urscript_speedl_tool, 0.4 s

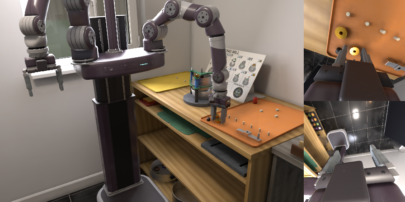R -399 273 869, 0 100 0, -88 0 -47, 94. L 303 549 1127, 0 100 0, 69 1 -72, 44. Base. Camera 572, -2 36 93, 100 5 0

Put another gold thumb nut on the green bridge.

speedl(in_tool([0.000, 0.000, 0.000, 0.00, 0.00, 0.00]), a=5) # right
rq_move(0) # right
speedl(in_tool([-0.002, 0.000, 0.009, 0.01, 0.00, 0.00]), a=5) # left
rq_move(135) # left
set_base([0.000, 0.000, 0.000])
